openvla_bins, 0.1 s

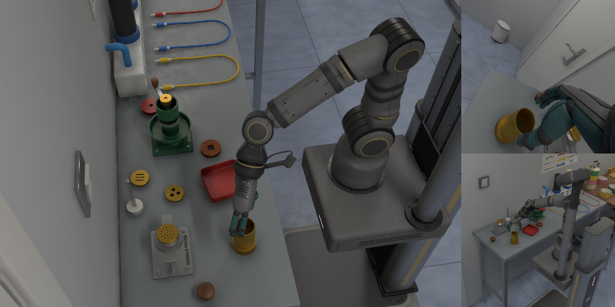R 31 145 1162, 1 62 79, -36 74 -57, 61, tips 13 2 104, 18 76 105, 3 76 105. Base. Camera 1118, -1 -62 -79

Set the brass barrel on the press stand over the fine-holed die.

128 132 133 128 128 128 193 128 128 128 128 128 128 128 128 128 128 128 128
